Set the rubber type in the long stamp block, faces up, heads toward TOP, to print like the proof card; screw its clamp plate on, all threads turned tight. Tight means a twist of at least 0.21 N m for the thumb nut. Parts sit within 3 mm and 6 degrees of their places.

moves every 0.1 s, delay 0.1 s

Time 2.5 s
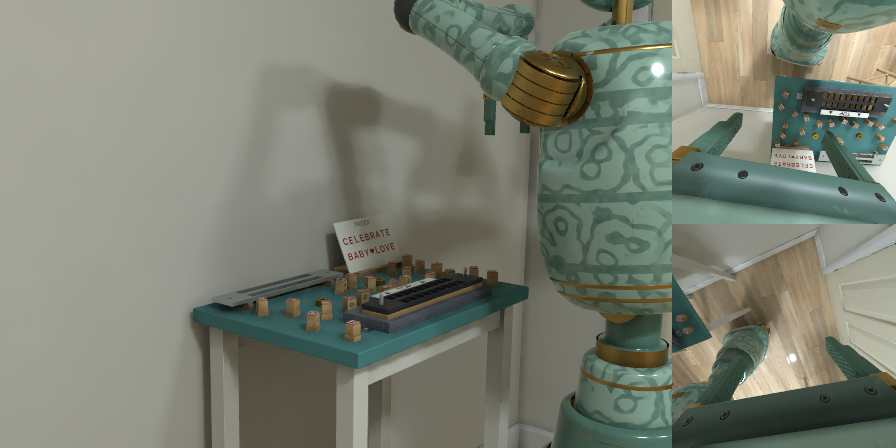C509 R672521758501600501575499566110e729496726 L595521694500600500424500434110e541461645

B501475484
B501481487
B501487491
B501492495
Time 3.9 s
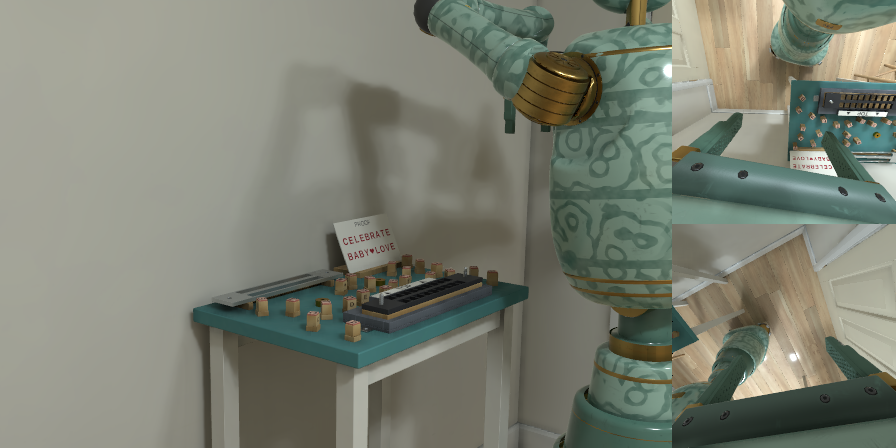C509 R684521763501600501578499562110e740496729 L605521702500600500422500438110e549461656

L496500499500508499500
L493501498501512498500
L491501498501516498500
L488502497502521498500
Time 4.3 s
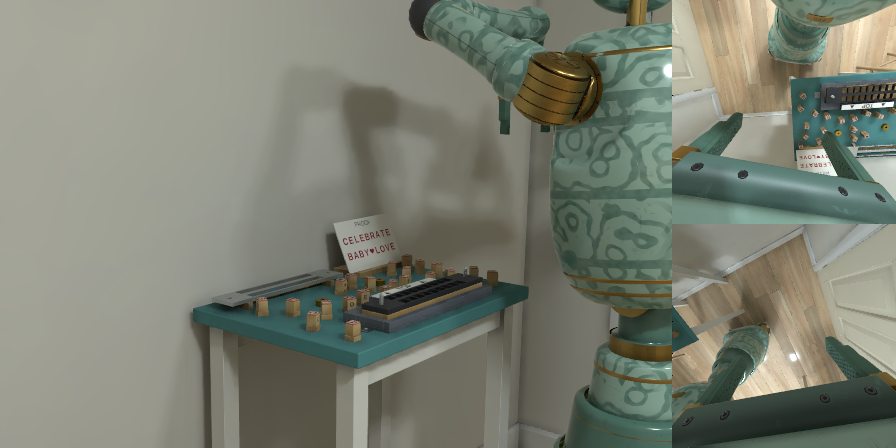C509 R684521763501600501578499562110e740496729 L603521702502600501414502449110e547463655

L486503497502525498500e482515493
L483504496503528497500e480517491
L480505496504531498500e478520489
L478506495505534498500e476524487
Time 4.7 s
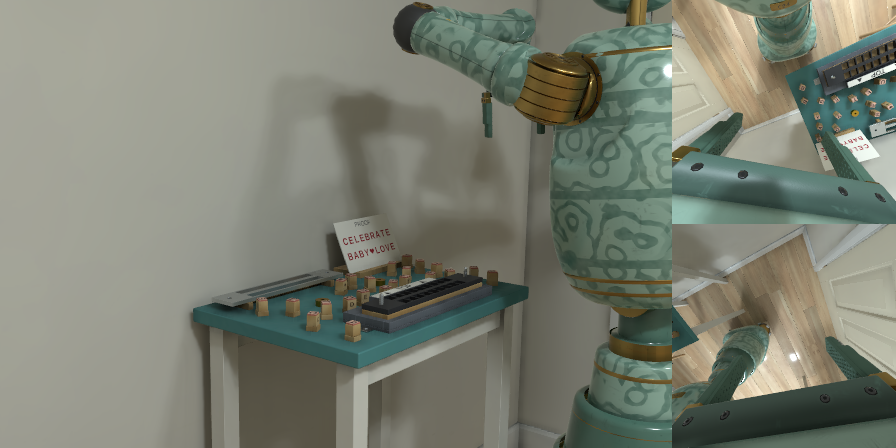C509 R684521763501600501578499562110e740496729 L595523700506600504401507490110e537472651

L476508494506536499500e477525485
L473510494507537500500
L470511493507539501500
L468512491508539503500
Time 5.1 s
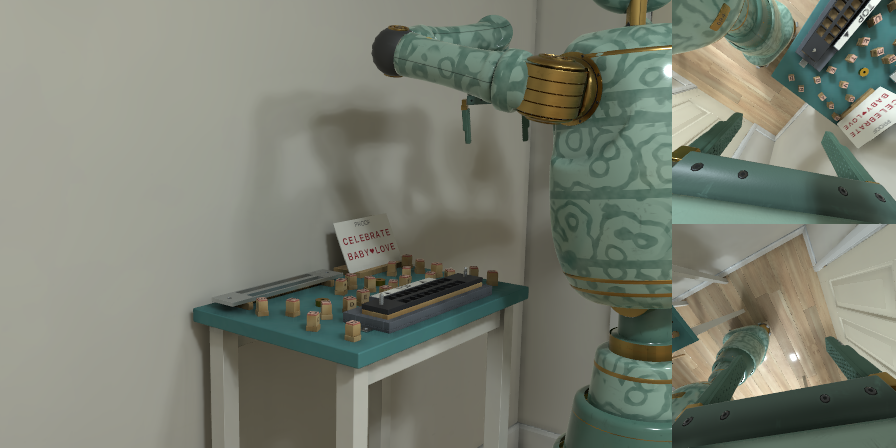C509 R684521763501600501578499562110e740496729 L584527698510599509410506542110e526484644

L467514489509540505500
L466515488509540506500e481529471
L465516486508540508500
L464516484507539509500
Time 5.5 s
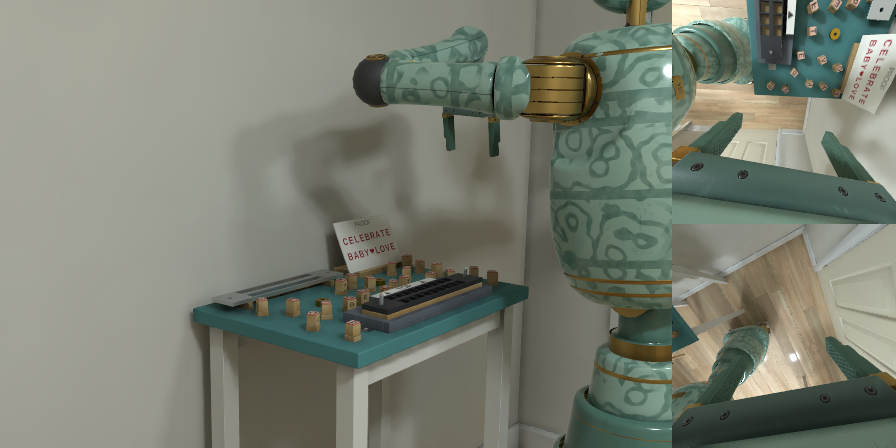C509 R684521763501600501578499562110e740496729 L571532694510598515441494581110e520494635

L464516482506538511500
L464516481505537512500
L466516480503535513500
L468515479502533514500
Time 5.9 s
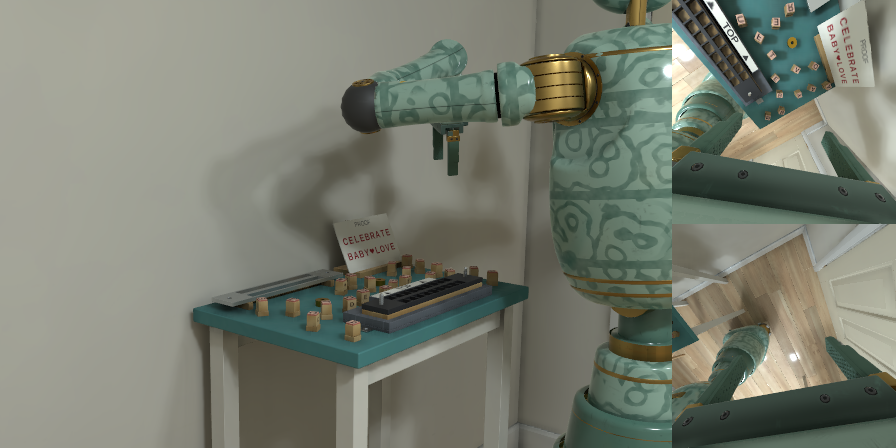C509 R684521762501600501578499562110e740496729 L556539687504598519493481598110e515505621

L470513478501531514500
L472512477499528513500
L475511478498526513500
L477509480497524512500
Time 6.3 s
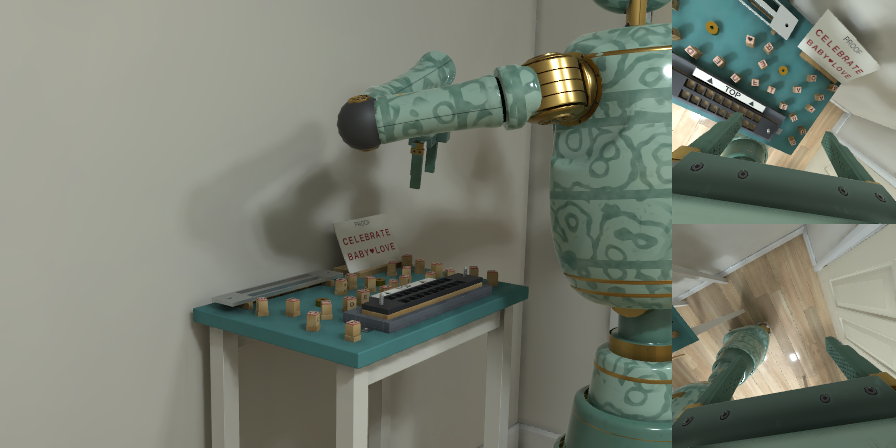C509 R684521762501600501578499562110e740496729 L543545676492598520543485589110e513513605

L481506482497520510500
L484505484497517509500
L487504486497514508500
L490503489497510506500
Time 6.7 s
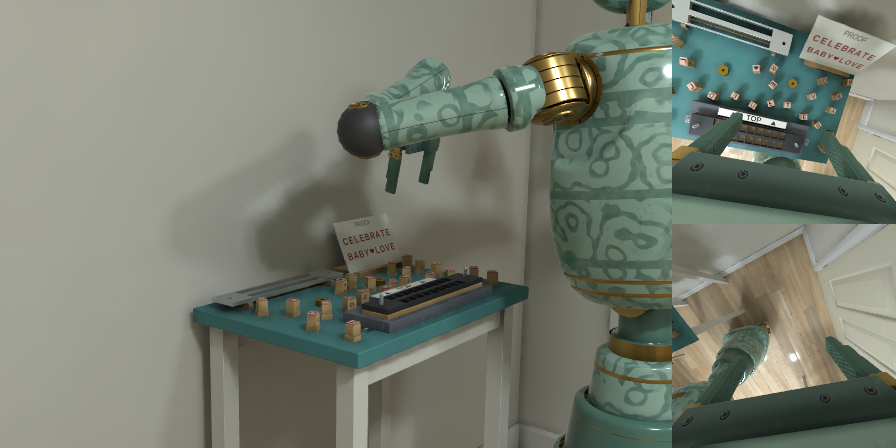C509 R684521762501600501578499562110e740496729 L535548669484597519566496575110e513515597

L494501493498507504500
L497501496
hold
hold
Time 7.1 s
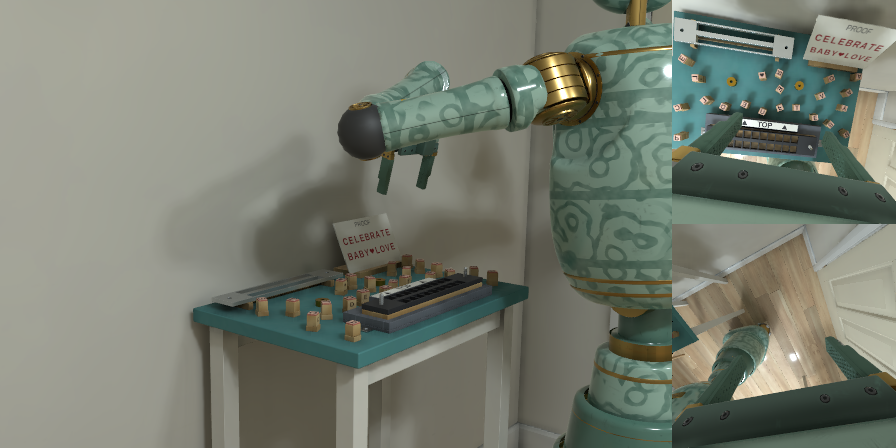C509 R684521762501600501578499562110e740496729 L534548667482597518571500570110e513515595

hold
L500499500500500500460
L500499500500500500460
L500499500500500500460
L501500500500500500460
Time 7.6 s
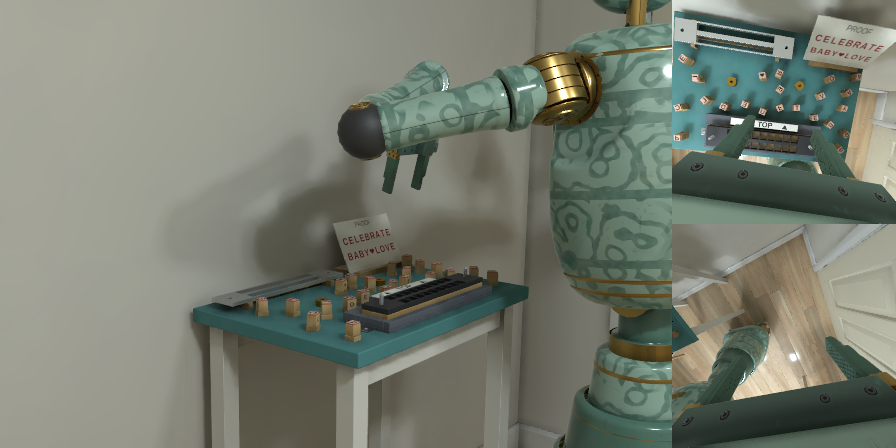C509 R684521762501600501578499562110e740496729 L534548668482597518571500571068e513515595

L501500500500500500462
hold
hold
hold
L496503494500495499500
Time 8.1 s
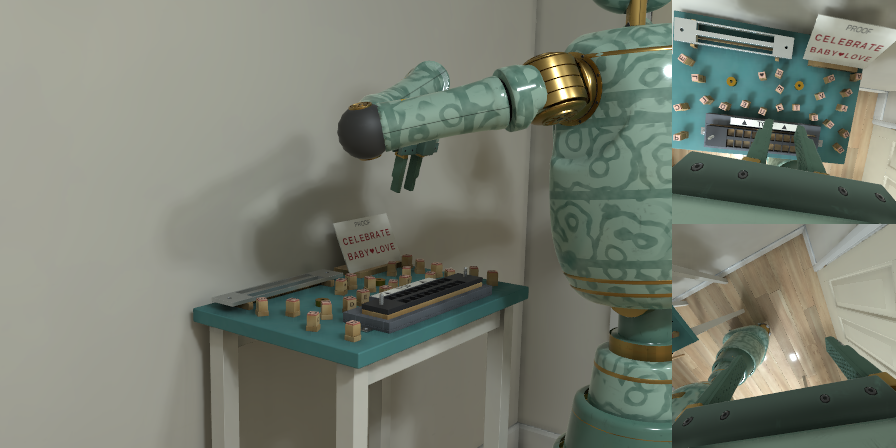C509 R684521762501600501578499562110e740496729 L534548668482597518571500571030e513515595

L490507486499488499500
L482512475498477498500
L477517467497469497500
L474520462498464495500
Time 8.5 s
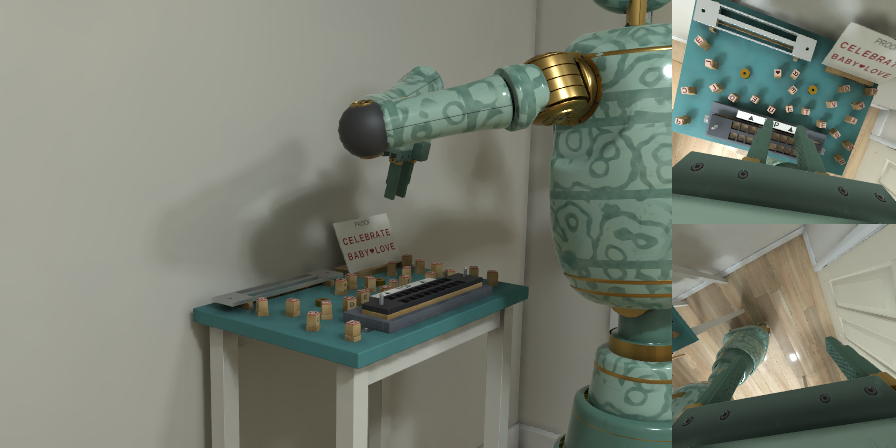C509 R684521763501600501578499562110e740496729 L527553659480598510547500588030e514513586

L473521460498462495500
L472521460499461495500
L472521460499461495500
L473520461500462495500
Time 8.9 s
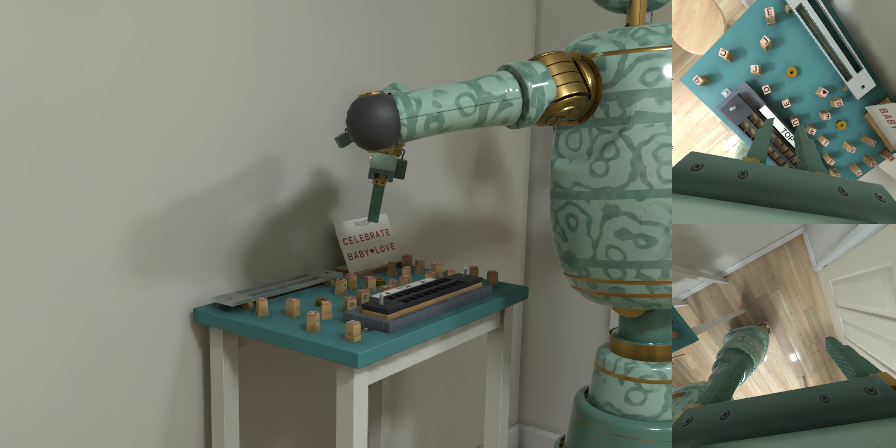C509 R684521762501600501578499562110e740496729 L515562642486599499493500600030e517508571

L473521461500462496500
L473521461501462496500
L474521462502462496500
L473521462503462496500
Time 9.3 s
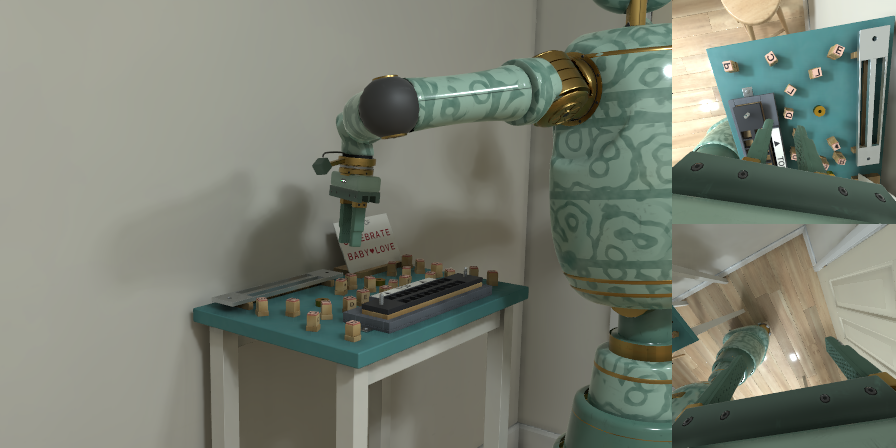C509 R684521762501600501578499562110e740496729 L504571626494600495442500581030e522502559

L473521463503462497500
L474524465503464498500
L476528468503467498500
L482531477503477499500
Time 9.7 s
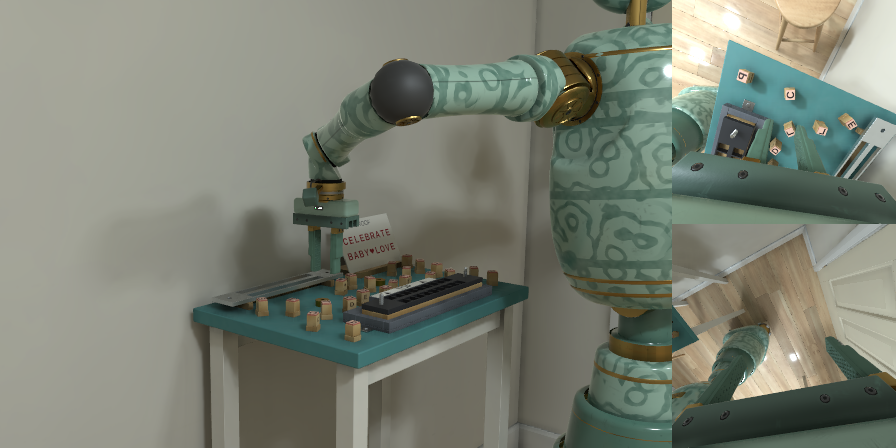C509 R684521762501600501578499562110e740496729 L494580613499600498411500546030e525498555

L491531487502487500500
L498524495
L500514499
L500506500500500500500
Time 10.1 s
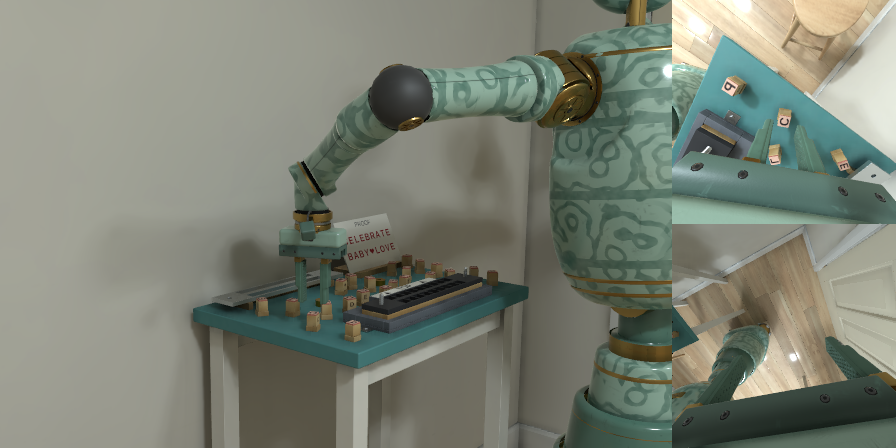C509 R684521762501600501578499562110e740496729 L490592608500600500405500530030e524501555

hold
hold
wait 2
L501505500
L501511500500500501500
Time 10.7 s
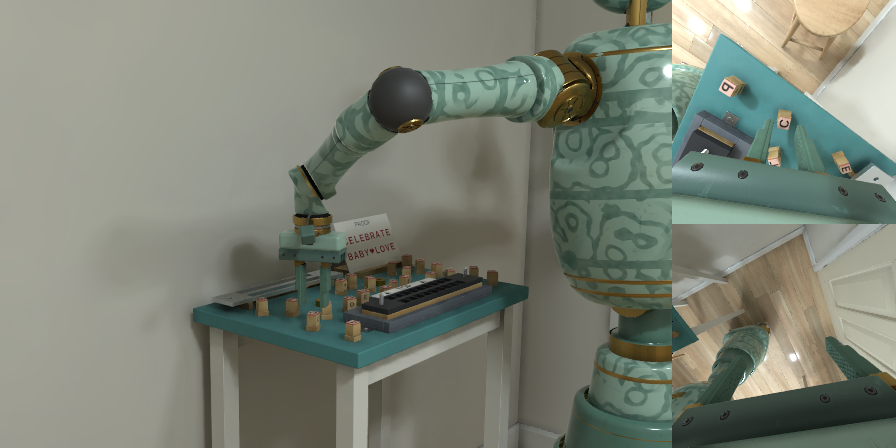C509 R684521762501600501578499562110e740496729 L490592608500600500405500530030e524501556

L500513500
L500511499
L500508499
L500505499
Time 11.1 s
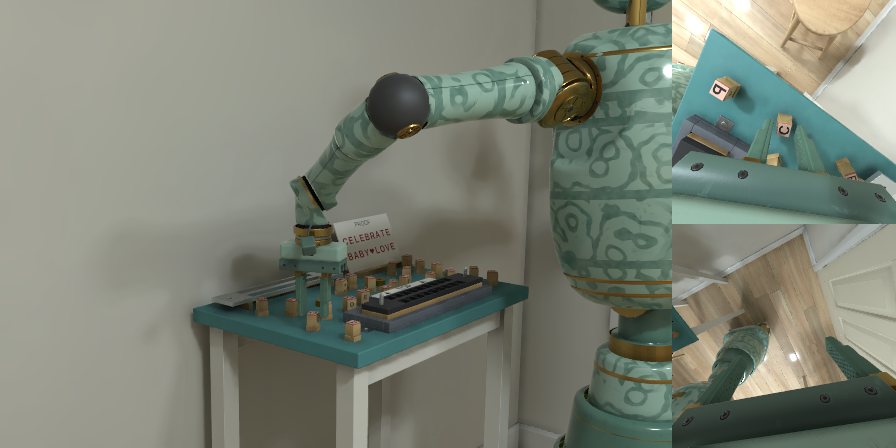C509 R684521762501600501578499562110e740496729 L490597608500600500404500530030e524503557

L500502500
hold
L500500500500500500470
hold
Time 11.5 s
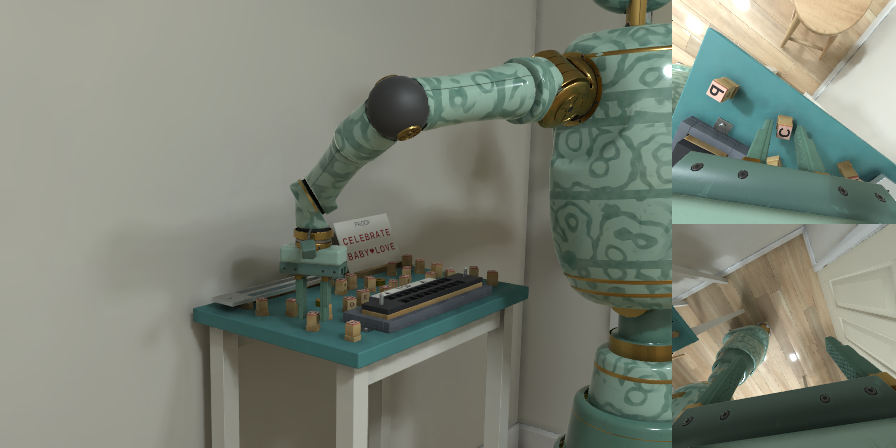C509 R684521762501600501578499562110e740496729 L490598608500600500405500530028e523504557

hold
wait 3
L500491500
L501480500
L504463503500501500500
